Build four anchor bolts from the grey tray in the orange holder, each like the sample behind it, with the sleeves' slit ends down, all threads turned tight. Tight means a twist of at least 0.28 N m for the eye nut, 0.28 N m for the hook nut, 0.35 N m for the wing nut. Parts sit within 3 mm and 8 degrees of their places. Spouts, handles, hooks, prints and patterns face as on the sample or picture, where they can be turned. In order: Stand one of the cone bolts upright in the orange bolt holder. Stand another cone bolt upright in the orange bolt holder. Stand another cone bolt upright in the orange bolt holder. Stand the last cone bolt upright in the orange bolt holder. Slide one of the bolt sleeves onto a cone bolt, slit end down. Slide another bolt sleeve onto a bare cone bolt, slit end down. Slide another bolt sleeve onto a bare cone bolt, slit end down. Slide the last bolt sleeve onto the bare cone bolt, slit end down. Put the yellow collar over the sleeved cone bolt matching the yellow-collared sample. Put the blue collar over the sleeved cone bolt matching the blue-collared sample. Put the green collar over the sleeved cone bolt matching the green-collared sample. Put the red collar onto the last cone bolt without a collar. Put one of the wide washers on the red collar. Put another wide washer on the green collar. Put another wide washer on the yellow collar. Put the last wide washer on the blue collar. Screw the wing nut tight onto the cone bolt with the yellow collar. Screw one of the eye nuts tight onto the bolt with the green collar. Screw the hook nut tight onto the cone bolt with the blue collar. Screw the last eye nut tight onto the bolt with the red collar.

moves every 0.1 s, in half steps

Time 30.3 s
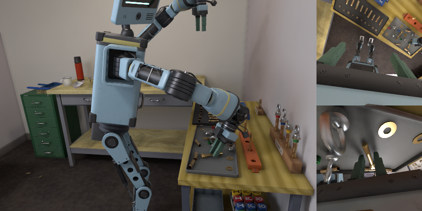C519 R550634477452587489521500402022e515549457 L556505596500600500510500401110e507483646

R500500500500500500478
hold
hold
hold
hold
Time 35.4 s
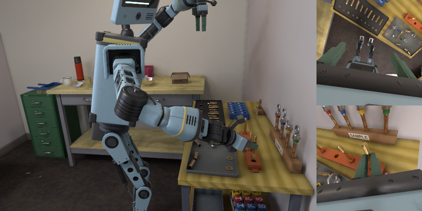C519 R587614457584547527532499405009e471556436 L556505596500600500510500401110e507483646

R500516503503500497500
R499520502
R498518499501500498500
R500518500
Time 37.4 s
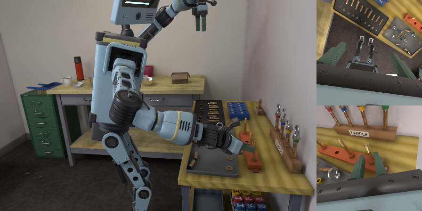C519 R583614455585545528532499405022e466560436 L556505596500600500510500401110e507483646

R487442499496496499500
R484456521481482497500
R480470544463466497500e497460492
R478488555454458497500e504470495
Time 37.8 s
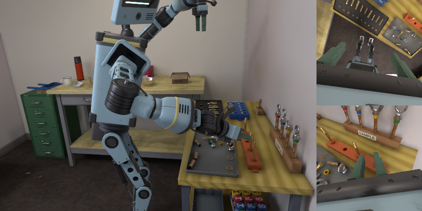C519 R579606462580549534547482414022e465549434 L556505596500600500510500401110e507483646

R477502557452456497500
R477506557450454496500
R474514557449452498500
R475514555450452496500
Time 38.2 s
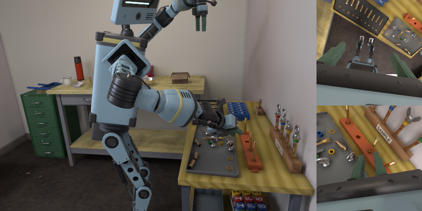C519 R574608474569561539571453447022e467544433 L556505596500600500510500401110e507483646

R475514555450454496500
R474512554450454496500
R475512555447454496500
R475514553447454496500
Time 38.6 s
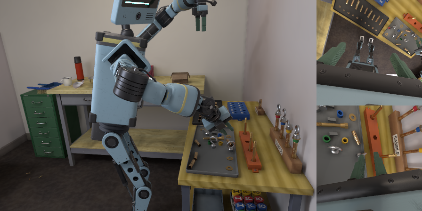C519 R569610486558574535580440495022e473539434 L556505596500600500510500401110e507483646

R475514553450454496500
R476514551450454496500e553464515
R476512551450454496500e558466519
R476512551449454498500e567464527
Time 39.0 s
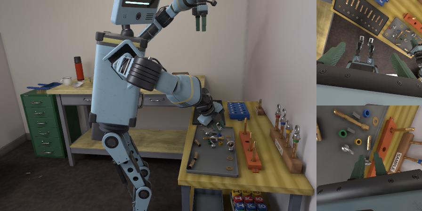C519 R563613497550583523571445544022e484532437 L556505596500600500510500401110e507483646

R478512550449454498500e574458534
R479510551450454496500
R476514548449454498500
R480508549450454496500
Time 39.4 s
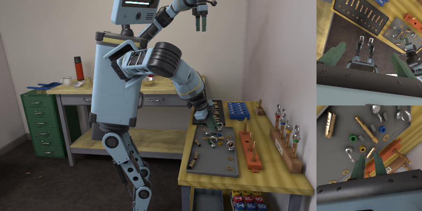C519 R559615507548588507548467582022e501523446 L556505596500600500510500401110e507483646

R480510549450454496500
R480516547453456499500
R484522539459462498500e576492580
R489530525473476497500e555512559
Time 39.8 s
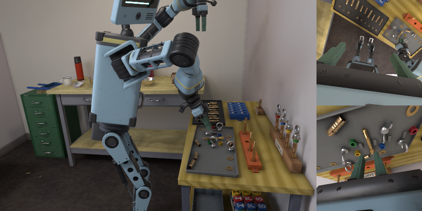C519 R555619517550587493520497598022e519518464 L556505596500600500510500401110e507483646

R494534513487488499500e533524535
R497524503
hold
R500502500500500500500
